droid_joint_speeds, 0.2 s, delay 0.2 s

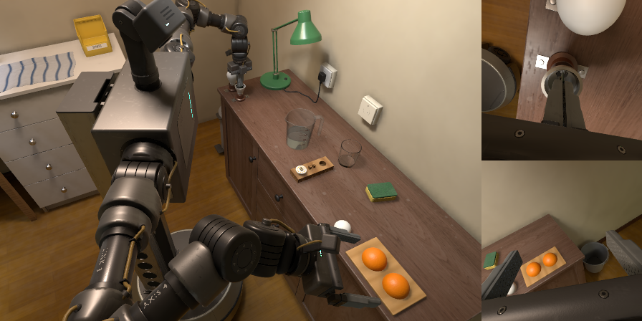R joints -4 100 27 137 -54 -25 -45, 509 -437 423, 91 4 -42, 4 -100 -1, 110. L joints 65 98 -84 95 -70 2 25, 271 680 89, 0 -1 -100, 89 45 0, 1. Torso joints 757. Base. Camera 298 -701 984, -2 69 -72, 100 1 -1

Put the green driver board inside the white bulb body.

[0.01, -0.01, 0.00, 0.00, -0.01, 0.00, 0.00, 0.00, -0.03, -0.02, -0.03, -0.01, 0.06, 0.00, 0.00, 0.97, 0.000, 0.000, 0.000, 0.00]
